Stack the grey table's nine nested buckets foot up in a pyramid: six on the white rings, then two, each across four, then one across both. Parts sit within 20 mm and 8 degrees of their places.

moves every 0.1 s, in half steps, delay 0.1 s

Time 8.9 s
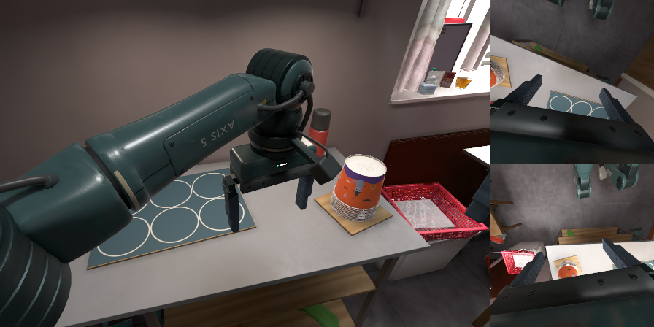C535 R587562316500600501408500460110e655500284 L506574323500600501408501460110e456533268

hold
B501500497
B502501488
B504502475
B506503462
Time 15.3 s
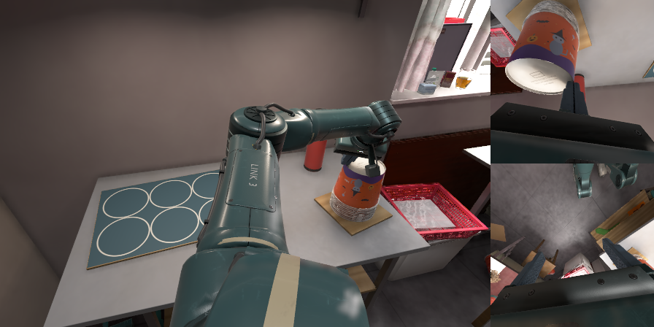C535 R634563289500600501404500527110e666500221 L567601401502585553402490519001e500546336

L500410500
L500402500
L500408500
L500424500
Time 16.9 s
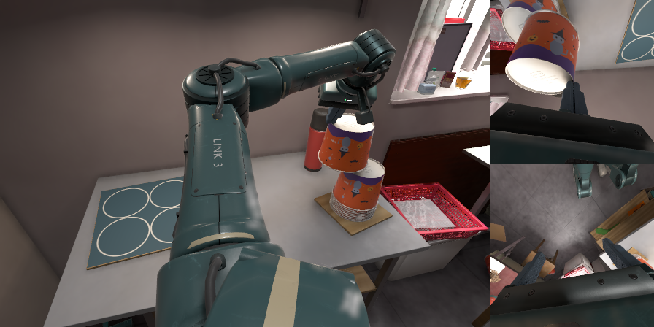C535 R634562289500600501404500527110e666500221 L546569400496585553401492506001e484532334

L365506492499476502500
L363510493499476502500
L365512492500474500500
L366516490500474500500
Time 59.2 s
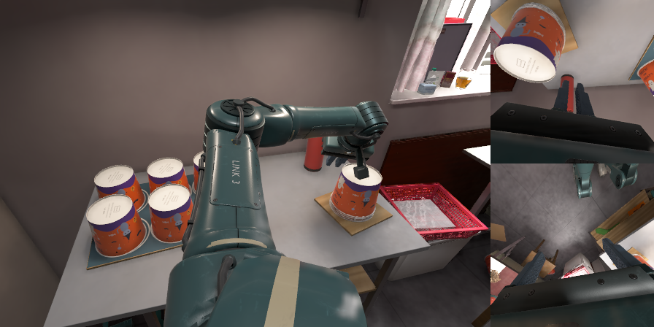C535 R634562289500600501404500527110e665500221 L560601398499585553402490515015e494545336

L520504496
L506502500
hold
hold
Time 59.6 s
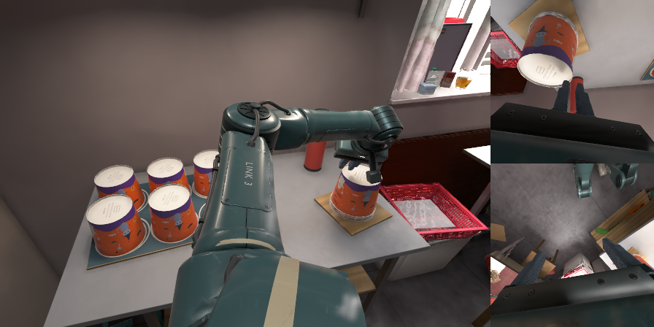C535 R634562289500600501404500527110e665500221 L566603397502585553402491519015e498546336

L500506503
L502514510498500499500
L503526515
L501530520500502500497
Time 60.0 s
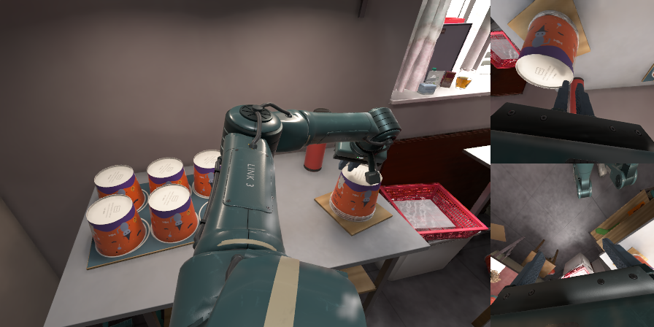C535 R634562289500600501404500527110e666500220 L566605398503585553402491519015e498547336

L501528517499502502496
L501518511500500500500
L500508506500500500497
hold
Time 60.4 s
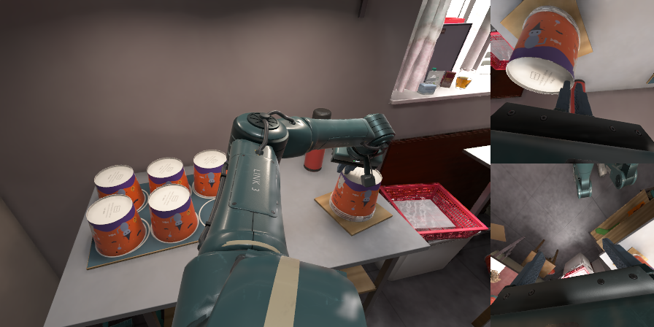C535 R634562289500600501404500527110e666500220 L567609401503585553402491520007e501550336

L499506502500500500497
hold
hold
L500490500
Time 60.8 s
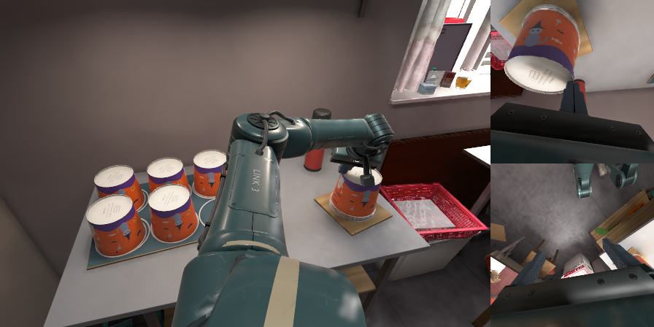C535 R634562289500600501404500527110e666500220 L567609402503585553402491520000e501550336

L500470500
L502434501
L502406501
L500394500
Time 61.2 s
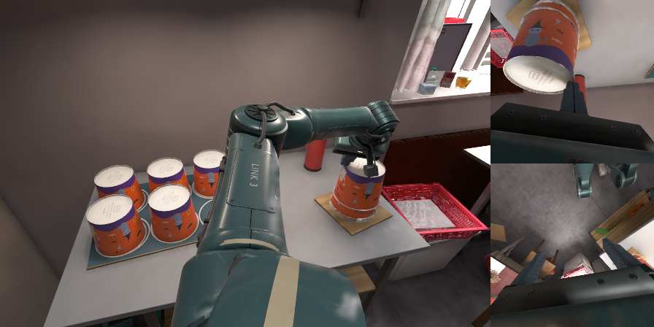C535 R634562289500600501404500527110e666500220 L567600402503585553402491520000e500547336

L500398500
L499424502
L500454500
L500480500
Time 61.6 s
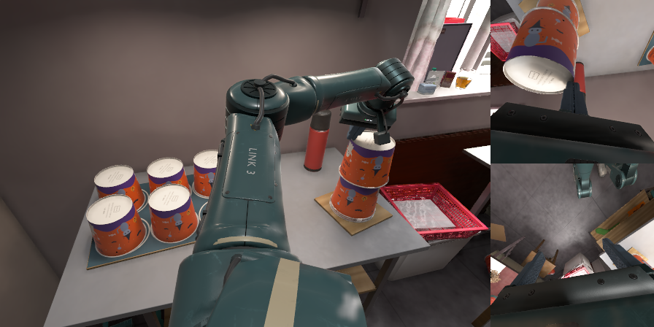C535 R634562289500600501404500527110e666500220 L567581402503585552402491520000e500537335

hold
hold
hold
L486498498500496500500
L464496496500492500500
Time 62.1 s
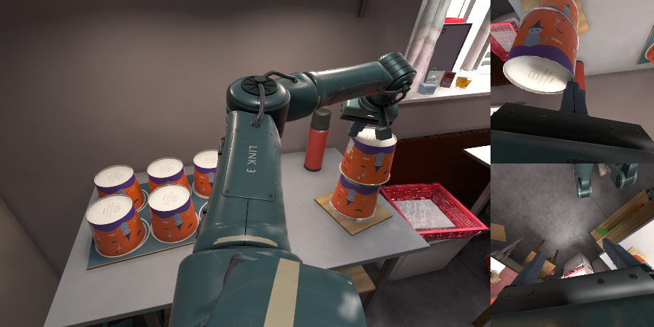C535 R634562289500600501404500527110e666500220 L567579402503585552402491520000e500536335

L431492491500488500500
L404494486499482502500
L382498480499478502500
L371504478499476502500
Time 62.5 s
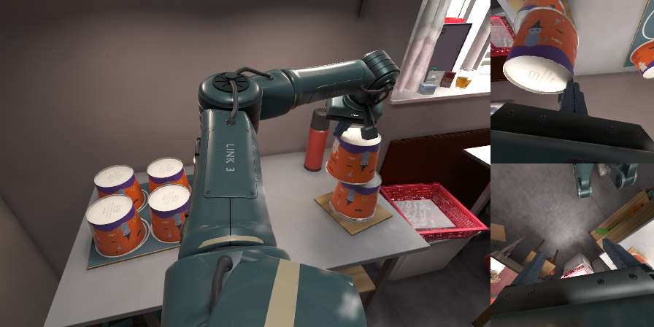C535 R634562289500600501404500527110e666500220 L553578400498585552401491511000e489534335

L365512479500474500500
L367520480502474501500
L368530479500474503500
L372536480499474502500
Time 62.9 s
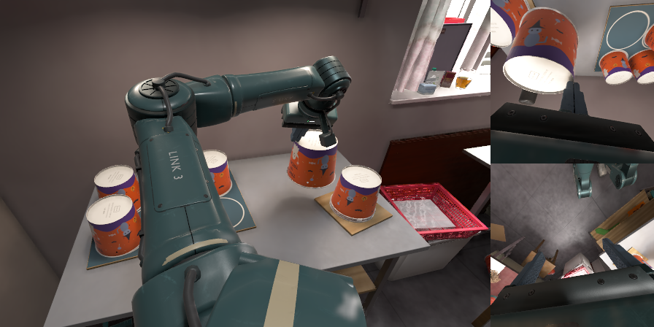C535 R634562289500600501404500527110e666500220 L524580395488585552401491492000e466535329

L374544478499474502500
L376552478499476502500
L379560481499476502500e433524453
L384566482499478502500e443520453
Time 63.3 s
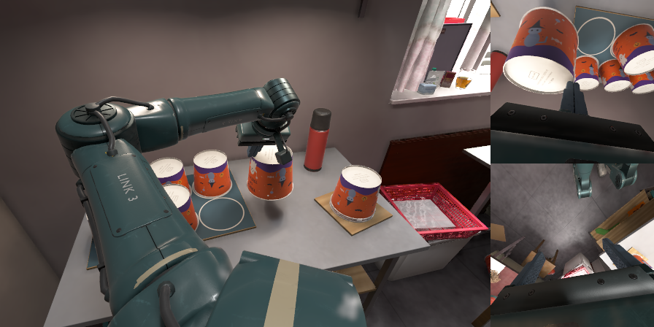C535 R634562289500600501404500527110e666500220 L497590390477585548404490473000e448541320

L394572482500478500500
L404576483500480500500
L427568487502486501500
L453556491500490503500
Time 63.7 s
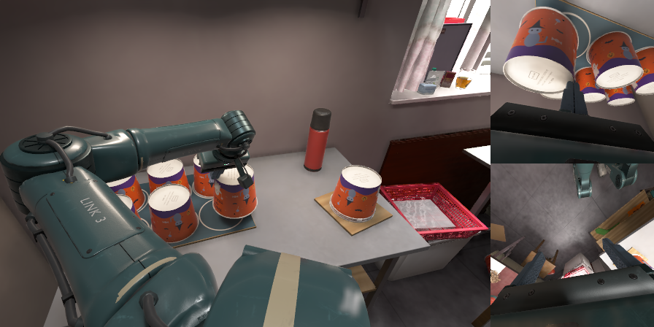C535 R634563289500600501404500527110e666499221 L473605386470585544410489458000e438546310

L477540496
L493524499
L500512500
hold
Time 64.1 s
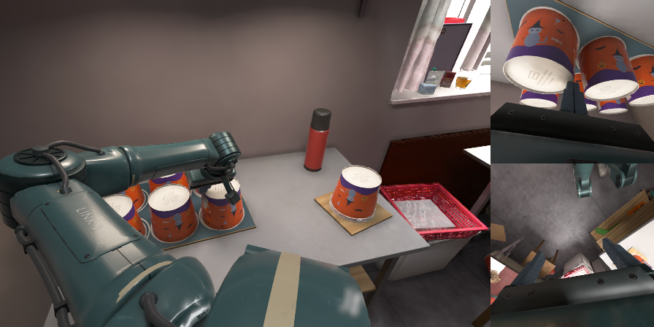C535 R634562289500600501404500527110e666499221 L466614385467584542412488454000e436548308

L501506498498500499500
hold
L501506498498500499507
hold
L503506500
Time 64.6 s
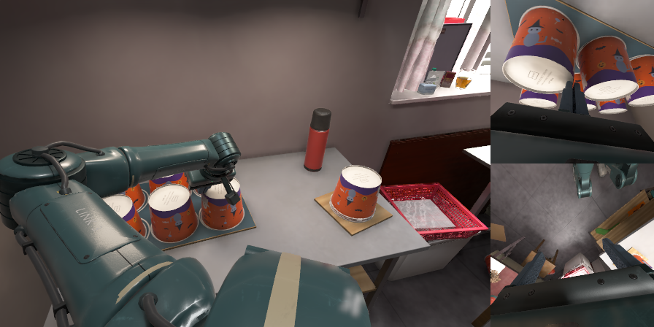C535 R634562289500600501404500527110e666499221 L466614385467584543412489454004e436548308

hold
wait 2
L503492500
L507476501
L527454505500506500500
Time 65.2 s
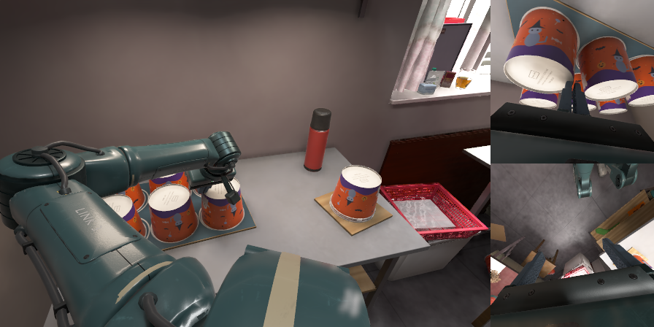C535 R634563289500600501404500527110e666499221 L466613385467585542412489454004e436548308

L553442509500512500510
L583446511500516500500
L606458515500520500500e546476545
L619472515500522500500e556478551
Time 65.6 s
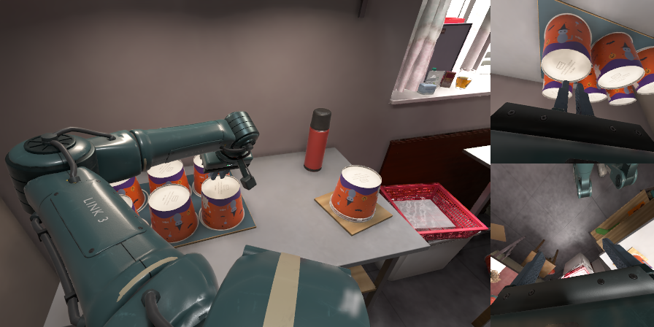C535 R634562289500600501404500527110e666499221 L480602387471585545408489462014e439546312

L622480515501524498500
L624490515500524497500
L624498515498524499500
L624502515500524500500
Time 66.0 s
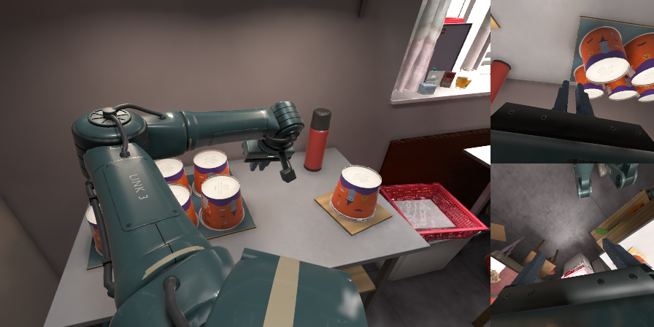C535 R634562289500600501404500527110e666500221 L507599390480585549403490479014e453542323

L622504515501524498500
L624506515500524497500
L624510515500524497500
L623514513501524498500
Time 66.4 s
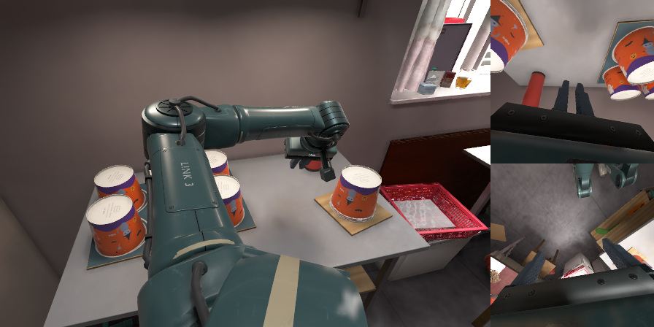C535 R634562289500600501404500527110e666500221 L534600394490585552401490497014e471543332

L620514514501524498500
L609514512501522498500
L592514510501518498500
L564512508500512500500
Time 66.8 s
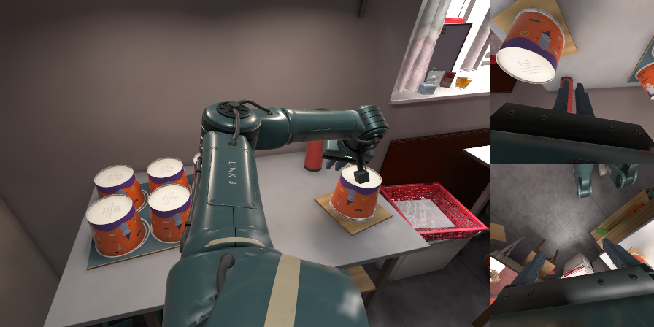C535 R634562289500600501404500527110e666500221 L559603396499585553401491514014e490545336

L537506506500508500500
L517502502
hold
L500500500
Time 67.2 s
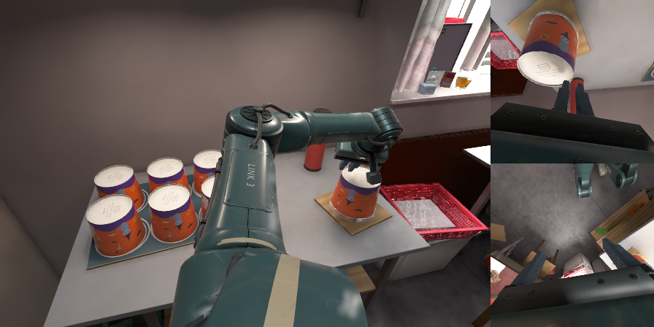C535 R634562289500600501404500527110e666500221 L567604397502585553402491519014e499547336

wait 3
L499508504
L499516507
L500526513
L501530517500502500497
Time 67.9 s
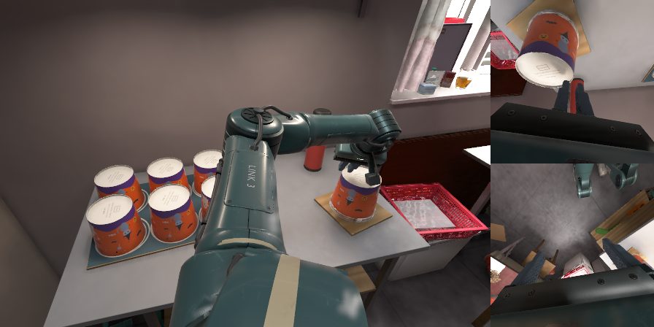C535 R634562289500600501404500527110e666500221 L567606398502585553402491519014e499548336

L501526514
L501518511501500498497
L500508506
L500506500500500500497
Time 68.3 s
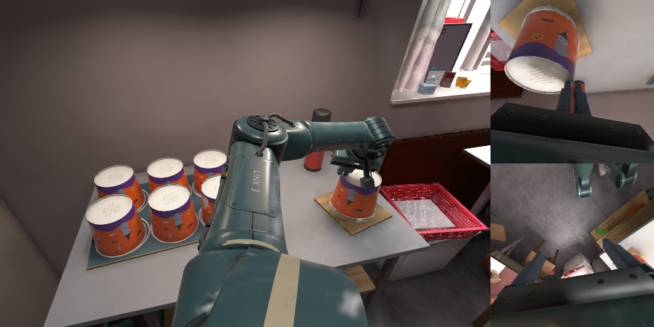C535 R634562289500600501404500527110e666500221 L567611401503585553402491519006e501551336

hold
hold
L499490502
L499470502
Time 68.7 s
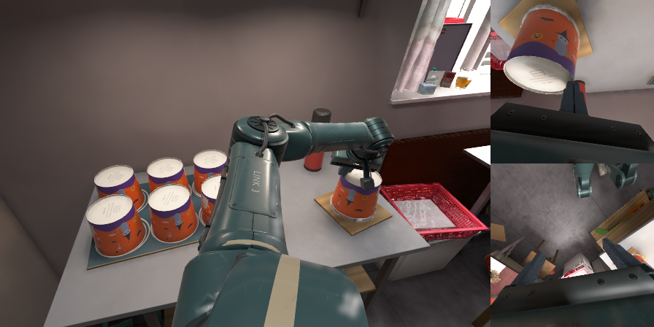C535 R634562289500600501404500527110e666500221 L567611401503585553402491519000e501551336

L502434501
L500406500
L500394500
L500398500
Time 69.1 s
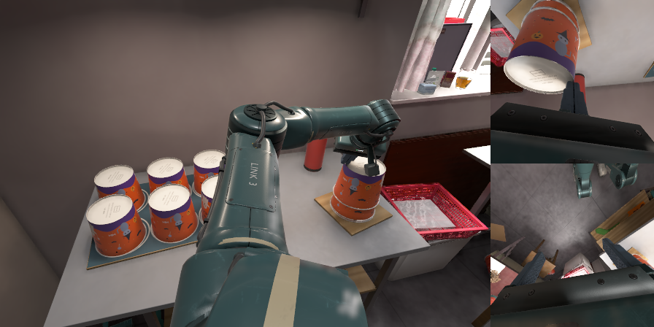C535 R634562289500600501404500527110e666500221 L567598402503585553402491519000e500545336

L500424500
L500454500
L502480501
L502494501
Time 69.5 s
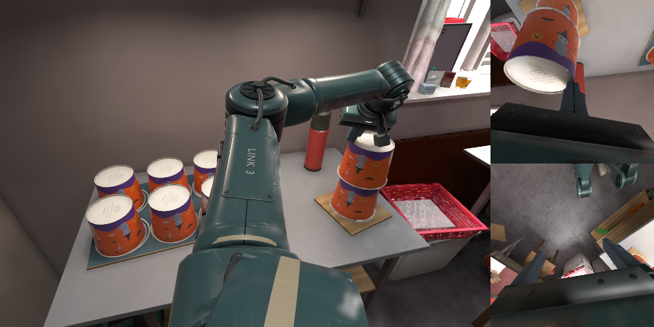C535 R634562289500600501404500527110e666500221 L567582401503585553402491519000e500537335

hold
hold
L483498498500496500500
L464496496500492500500
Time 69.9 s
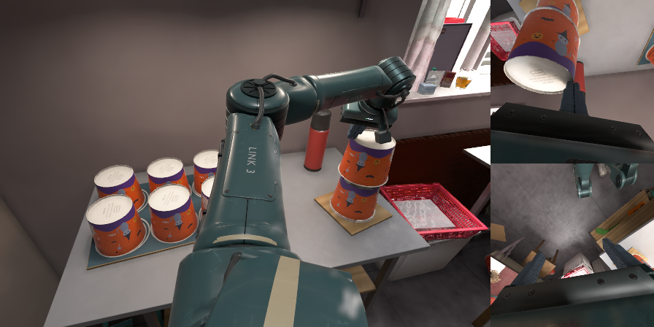C535 R634563289500600501404500527110e666500221 L566581401502585553402491518000e499537335

L431490491500488500500
L403488487500482500500
L380486486500478500500
L367488483499476502500
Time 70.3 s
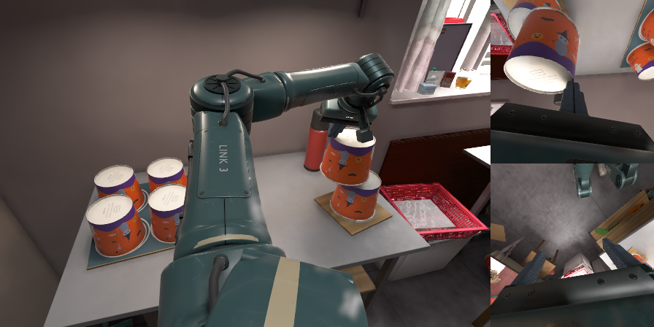C535 R634562289500600501404500527110e666500221 L549579399497585553401491508000e488535335

L363486482499474502500
L363488482498472499500
L363490482500472500500e408494460
L363490482499474502500
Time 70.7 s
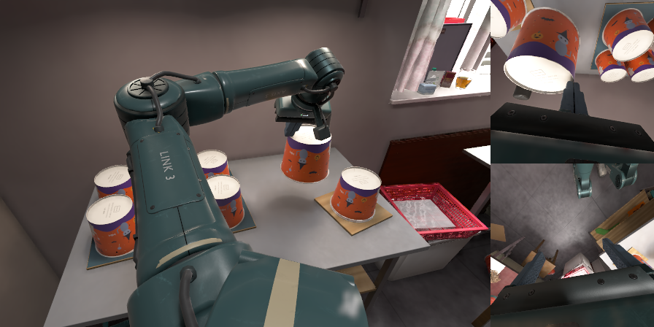C535 R634562289500600501404500527110e666500221 L520576395487585551401492488000e466534329

L365490482499474502500
L364494483499474502500
L364494483500472500500
L363496482500472500500
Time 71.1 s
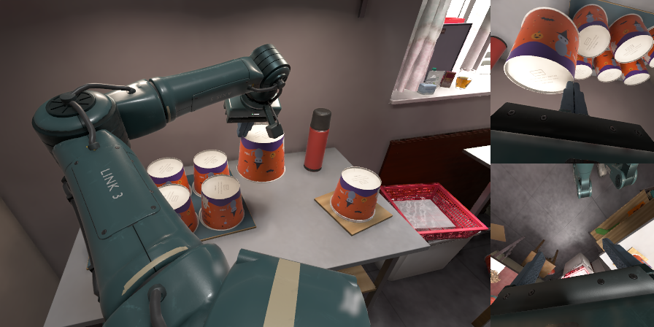C535 R634563289500600501404500527110e666499221 L490574391477585548405491469000e448535318

L365498482500472500500
L364500483500472500500
L364502483499474502500
L365504482500474503500
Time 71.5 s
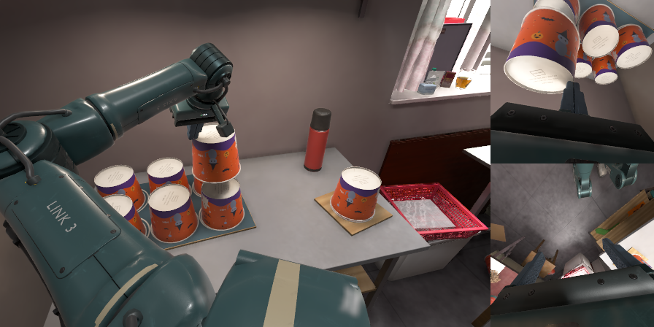C535 R634563289500600501404500527110e666499221 L460574387468585542414492450000e435539306

L365508482502472501500
L366516485500472500500
L370526486500474500500
L381534485502476501500
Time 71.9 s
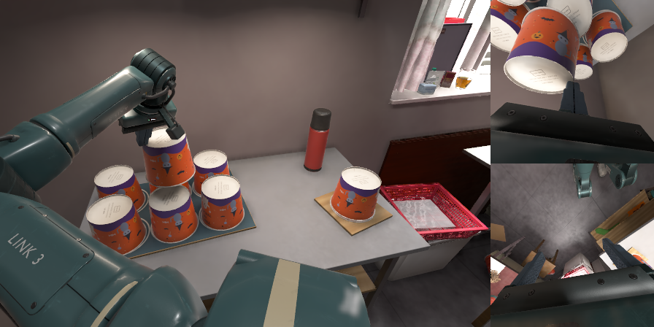C535 R634562289500600501404500527110e666499221 L430577383460585534426491434000e428543296

L410540488500480503500
L440542493499486502500
L471534496
L491524498
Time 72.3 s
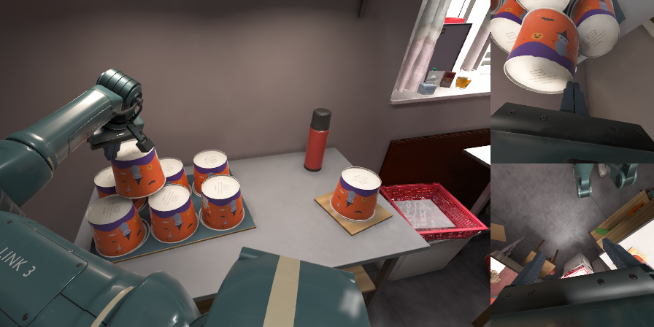C535 R634563289500600501404500527110e666499221 L413585381455585528435490425000e426546292

L500512500
L502506501
hold
hold
L502506501500500500507
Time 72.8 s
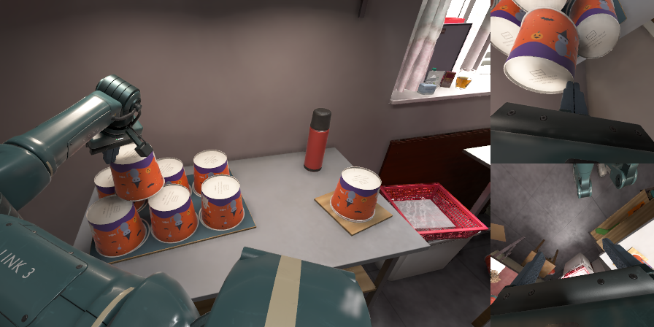C535 R634563289500600501404500527110e666499221 L412587381455584529435491425000e425546292

hold
hold
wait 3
L503492503
L509474502498502499500
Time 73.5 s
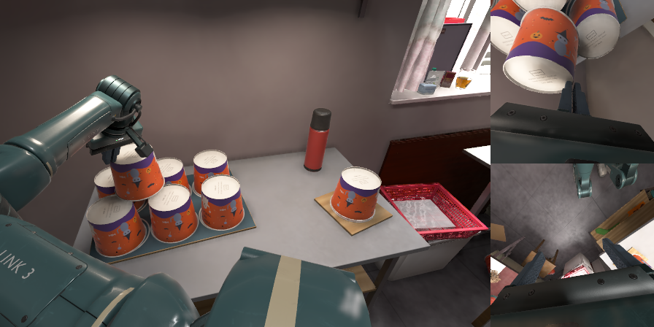C535 R634563289500600501404500527110e666499221 L412587381454584529435491424004e425546291

L537452506500508500500
L570442508500514500510
L602456511500520500500e513482519
L623478513500524500500e516480527
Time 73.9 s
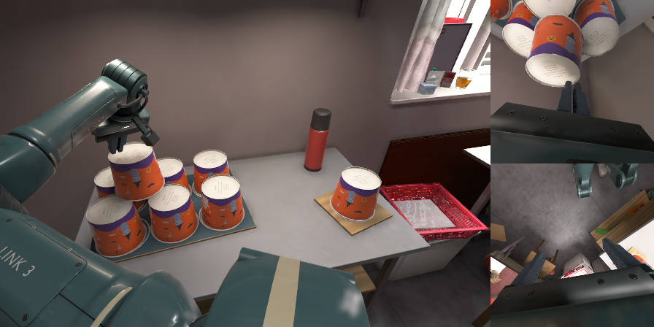C535 R634562289500600501404500527110e666499221 L420578382456584531431491428010e426545293

L633494514500526500500
L634508515498526499500
L633516514498526499500
L634522513498528499500
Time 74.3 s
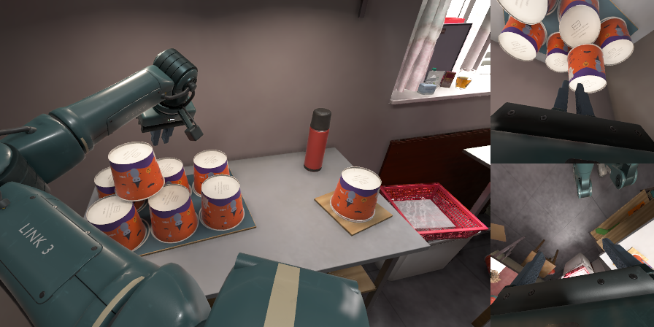C535 R634562289500600501404500527110e666500221 L448576385463584539419491442015e431541300

L631526513500526497500
L633528514500526497500e546484550
L631530513500526500500e554486554
L630530512500526500500
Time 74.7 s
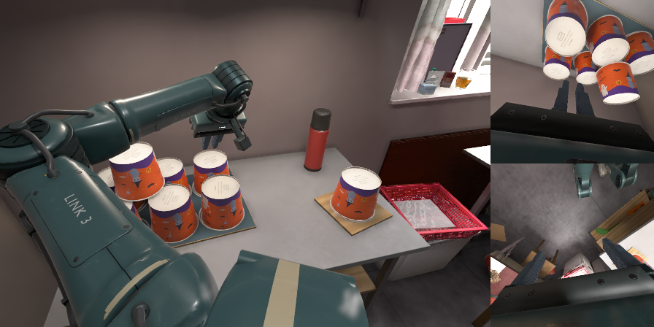C535 R634563289500600501404500527110e666500221 L477581388472585545409491460015e439539311

L630534512498526499500
L630536514500526500500
L630534514501526498500
L630536512501526498500
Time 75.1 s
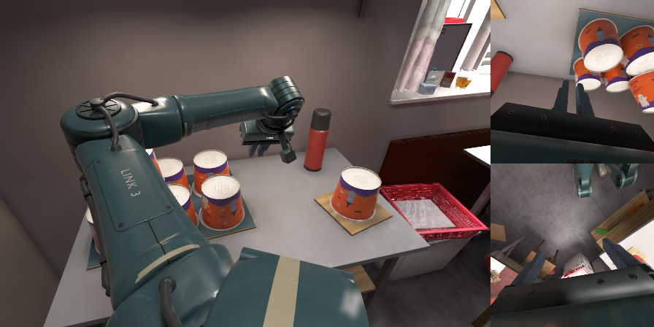C535 R634562289500600501404500527110e666500221 L506588391480585549403490478015e454539323

L628538510500526500500
L630538512498526499500e589508534
L629538513500526497500
L627538512501526498500
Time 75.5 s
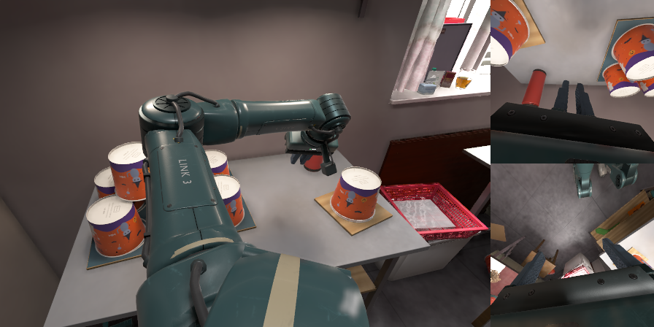C535 R634563289500600501404500527110e666500221 L535597394491585552400491498015e473541333

L618534510500524500500
L604528508500520500500
L573520507501514498500
L544510507501510498500
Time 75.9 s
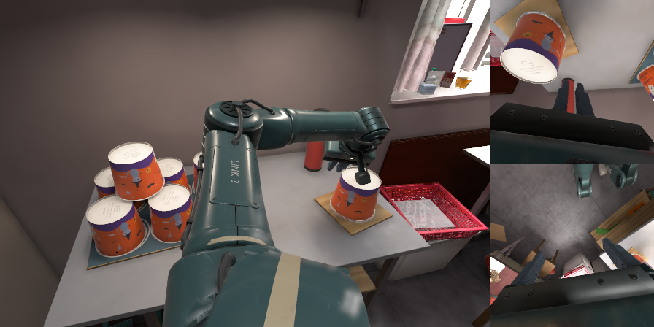C535 R634562289500600501404500527110e666500221 L560604396500585552402491515015e493546336

L520504504
hold
L500500500
hold
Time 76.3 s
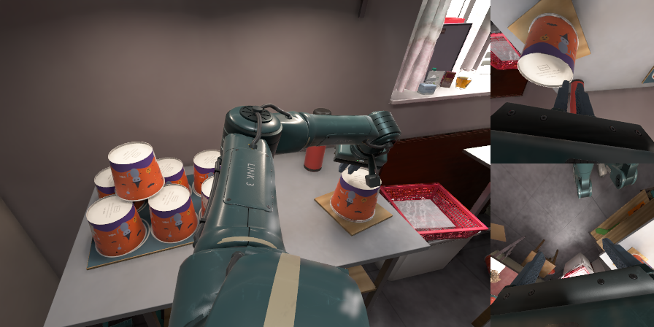C535 R634562289500600501404500527110e666500221 L566606397503585552402491519015e498547336

hold
L500506506
L502514510
L503526515500502500500
L501530520502502501497
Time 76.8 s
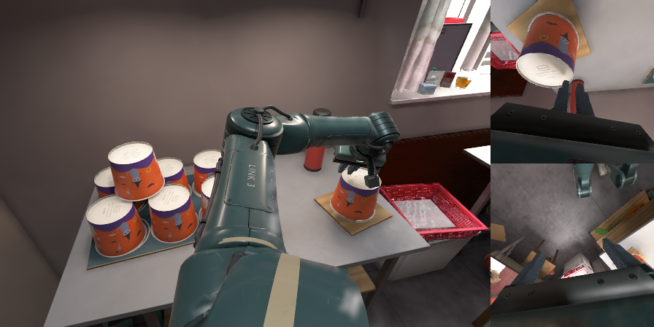C535 R634562289500600501404500527110e666500221 L567607398503585552402491519015e499548336

L501528517
L501518511500500500500
L500508506500500500497
L499506502
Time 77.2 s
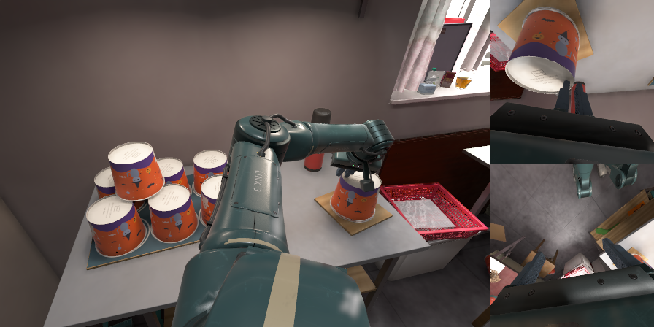C535 R634562289500600501404500527110e666500221 L567612401503585553402491520012e502551336

L497506500500500500497
hold
hold
L500490500
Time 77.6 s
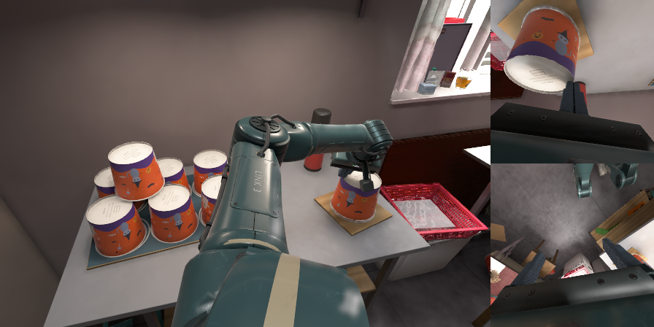C535 R634562289500600501404500527110e666500221 L567613401503585553402491520001e501551336

L500470500
L499432502
L499406502
L500394500
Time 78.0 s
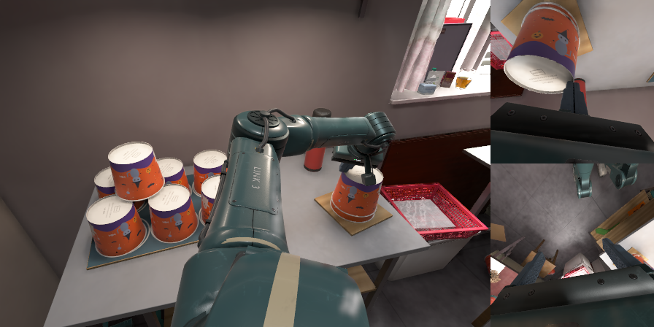C535 R634562289500600501404500527110e666500221 L567603402503585553402491520000e500545336

L501398498
L502424501
L502454501
L500480500
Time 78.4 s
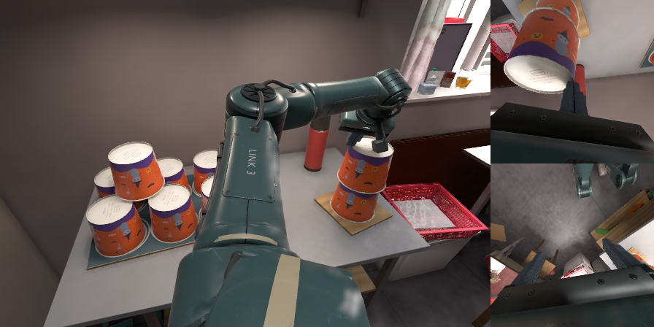C535 R634562289500600501404500527110e666500221 L567585401503585553402491520000e500538336

L500494500
hold
hold
L486498498500496500500
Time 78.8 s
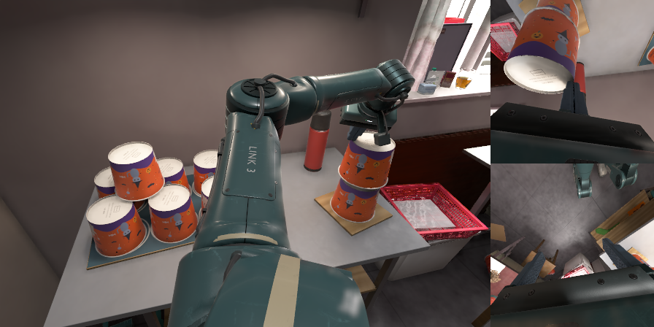C535 R634562289500600501404500527110e666500221 L567582401503585553402491520000e500537335

L464494498500492500500
L433488498500488500500
L406486496500484500500
L383482495500478500500
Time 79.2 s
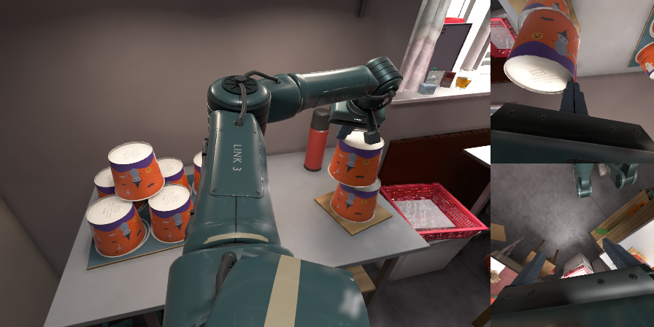C535 R634563289500600501404500527110e666500221 L557580401499585553401491513000e494536335

L371482494500474500500
L366482493499474502500
L366484493499474502500
L365486492500474500500
